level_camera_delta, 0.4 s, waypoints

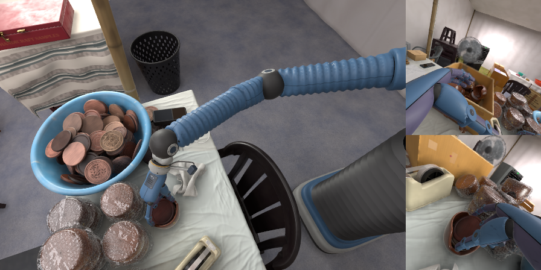R -159 732 147, 10 97 -22, -60 -12 -79, 44, tips 20 11 148, 24 108 143, 6 31 68, -9 28 62. L 151 446 -152, -83 38 41, 47 5 88, 116, tips 15 27 139, 23 -111 142, 6 -111 142, -11 -111 137. Camera 785, -4 87 49, 100 4 0

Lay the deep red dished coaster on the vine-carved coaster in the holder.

R501507500500500501485t500504501i501496501m500500500r500500500 L501500499500500500500
